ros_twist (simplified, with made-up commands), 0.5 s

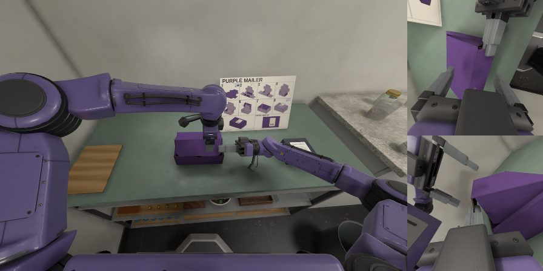R 471 -74 982, -4 100 0, 78 3 -62, 2. L 484 -20 1036, 19 1 -98, -98 -2 -19, 94. Base. Head 0 49. Camera 128 -1 1456, 66 0 -75, 0 -100 0

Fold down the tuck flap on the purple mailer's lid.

right_twist: {linear: {x: -0.001, y: -0.020, z: 0.001}, angular: {x: 0.00, y: 0.11, z: -0.01}}
right_gripper: {position: 0.013}
left_twist: {linear: {x: 0.011, y: 0.000, z: -0.056}, angular: {x: 0.00, y: 0.00, z: 0.00}}
left_gripper: {position: 0.094}
cmd_vel: {linear: {x: 0.000, y: 0.000}, angular: {z: 0.000}}
head: {pan: 0.00, tilt: 0.00}
